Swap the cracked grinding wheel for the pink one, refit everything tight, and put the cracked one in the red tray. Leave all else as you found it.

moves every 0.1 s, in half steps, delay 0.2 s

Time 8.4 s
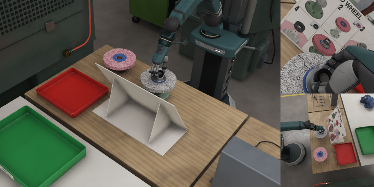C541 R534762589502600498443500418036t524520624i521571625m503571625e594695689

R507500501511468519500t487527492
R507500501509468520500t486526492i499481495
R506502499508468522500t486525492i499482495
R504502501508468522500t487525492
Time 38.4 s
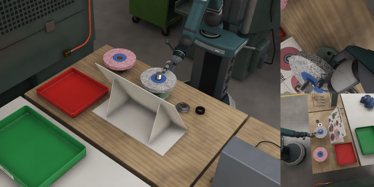C541 R540774602457483411481598491015t516531624i521562625m504560625e602688698

hold
R500500500497500500500
R500500500492500504500
R498500499485500509500
R498500499480500512500
R498498499480500512500
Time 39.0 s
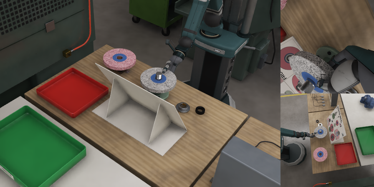C541 R540774602457480412479597488014t516532624i521562625m504560625e602688698

R498490499487500510500
R500482500
R500474500
R500472500
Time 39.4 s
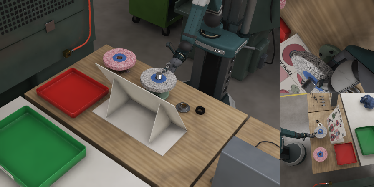C541 R540773602459469414473594479015t516532624i521563625m504561625e600690695

R498470499
R498462499
R498452499497500500500
R500446500498500499500
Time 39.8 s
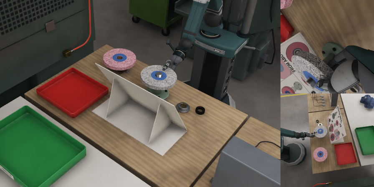C541 R540769602459470414473594480015t516532624i521563625m504561625e601689697

R500448500500500500500
R500448500500500500500
R493442505
R482440513497504500500
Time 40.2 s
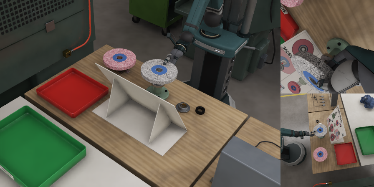C541 R540759602458472414475595481015t516532624i521563625m504561625e605685703

R454456532497510500500
R429482550497516500500
R414496562497520500500
R410494564496520502500
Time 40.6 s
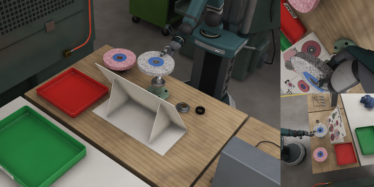C541 R534751606453474416475595484015t516532624i521562625m504561625e608682710

R409494565497520503500
R409494565497520503500
R409496565496520502500
R409494565496520502500
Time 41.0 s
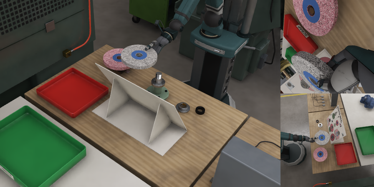C541 R513751620440474424473596489015t516532624i521563625m504561625e603683712

R409496565496520502500
R409496565496520502500
R409496565497520500500
R410494564499518502500
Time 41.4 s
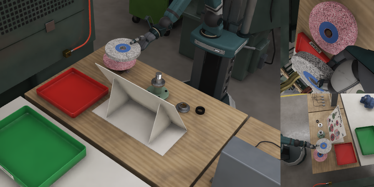C541 R494751633430474433472596492015t516532624i521563625m504561625e597685712

R417496561499516502500
R425498555499514502500
R450508539500510497500
R474514523501506496500
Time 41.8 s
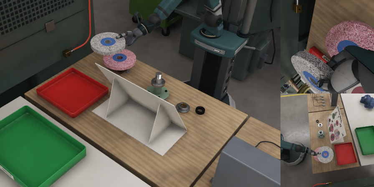C541 R476751645422476442473596497015t516532624i521563625m504561625e590687712

R492512509500502497500
hold
hold
R500494500
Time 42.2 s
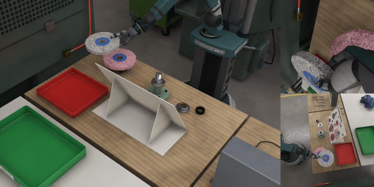C541 R473754648420480444476597499015t516532624i521563625m504561625e587688712

R500494500499500504500
hold
B503500500
B511500500
B524500500
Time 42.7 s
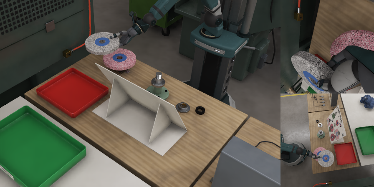C541 R473754648420480443476597500015t516532624i521563625m504561625e587688712

B537500499
B548500498
B556500498
B562500499
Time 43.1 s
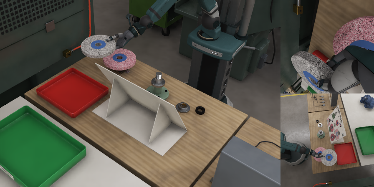C541 R465754637420480443476597499015t516532624i521563625m504561625e579688701

B566500500
B567500500
B566500500
B562500500
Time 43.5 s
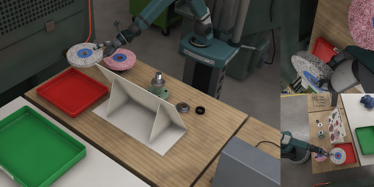C541 R451754618420480443476597499015t516532624i521563625m504561625e567688685

B554500500
B544500501
B533500501
B521500500
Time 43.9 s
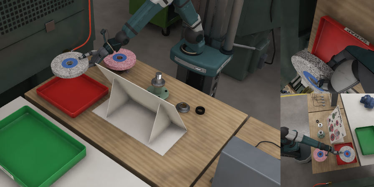C541 R436755598420480443476597500015t516532624i521563625m504561625e552688664

B509500500
R503492503
hold
hold
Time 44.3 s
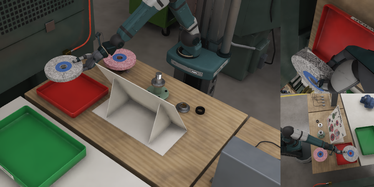C541 R432755592420480443476597500015t516532624i521563625m504561625e546688656

hold
hold
hold
hold
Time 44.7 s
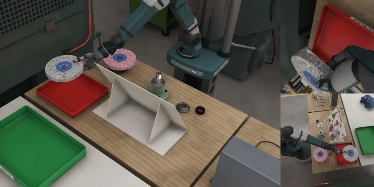C541 R432754592420480443476597499015t516532624i521563625m504561625e547688656

R500496500
R501504498501500498500
R501514496504500493500
R502526491509498486500
R500536490510498482500t501526489m500487495
R502542488512498479500
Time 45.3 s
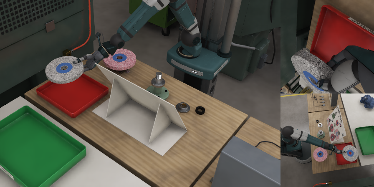C541 R432757592420484442480598501015t516532624i521563625m504561625e546689656

R502544488512498479500
R500538490511498480500
R500532490510498482500
R499524492507498488500
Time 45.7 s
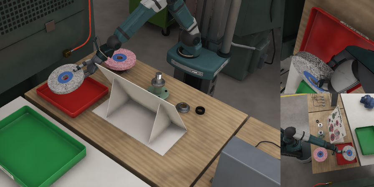C541 R433768589420506441498599512015t515532624i521563625m503561625e542692653

R499518494504500493500
R498514496501500496500
R497514497503500497500
R498512499505500494500
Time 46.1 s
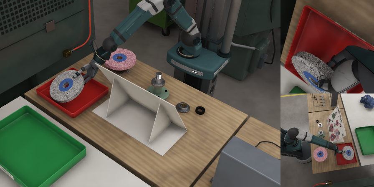C541 R432774588421517441507598518015t515532624i521563625m503561625e539694651

R500508500506500489500
R504512501508500484500
R504518501512500479500
R502518501513500477500
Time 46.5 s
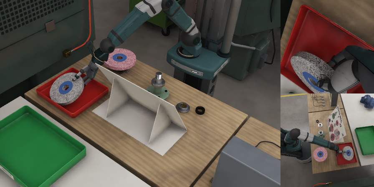C541 R432778587423526442515596523014t515532624i521563625m503561626e537697649

R502518501512500479500t501523491i500481493m502486493
R500516500511500483500
R500518500511500483500t501515494i499484494m501487494
Rt500505499i499494498m499495498
